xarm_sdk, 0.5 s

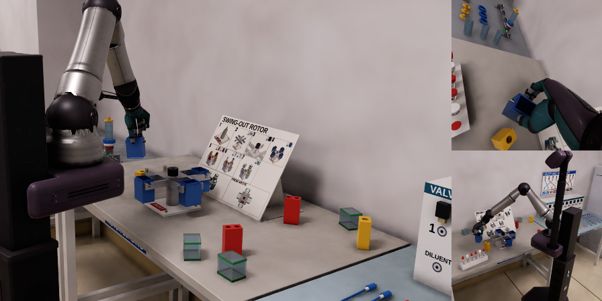R 566 370 188, 4 -6 -100, 83 55 0, 36, tips 15 23 124, 23 74 125, 7 74 125, -10 42 56, -22 42 51. Base. Camera -640 -1048 589, 75 62 -23, 64 -77 3
arm.set_servo_cartesian([565.9, 370.3, 187.9, -179.8, 3.9, 123.4])
arm.set_gripper_position(317)
arm.move_thumb(15.5, 23.1, 124.0)
arm.move_index(23.1, 74.0, 125.1)
arm.move_middle(6.5, 73.9, 124.9)
arm.move_ring(-10.0, 42.4, 56.1)
arm.move_little(-21.8, 41.6, 51.2)
base.move(0.0, 0.0, 0.0)

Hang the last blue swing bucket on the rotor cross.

arm.set_servo_cartesian([547.7, 287.8, 205.0, -179.6, 6.0, 148.7])
arm.set_gripper_position(187)
arm.move_thumb(18.5, 55.1, 113.0)
arm.move_index(21.9, 56.5, 121.2)
arm.move_middle(5.4, 57.4, 119.4)
arm.move_ring(-10.1, 43.0, 55.9)
arm.move_little(-21.3, 41.1, 51.6)
base.move(0.0, 0.2, 0.0)
